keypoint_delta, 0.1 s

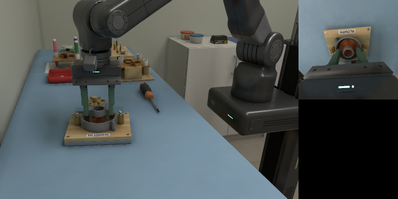R -118 289 622, 0 100 0, -99 0 -13, 50. Base. Camera 1172, 1 38 92, 100 -3 0

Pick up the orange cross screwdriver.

R500494500500501500500501499 B500500500
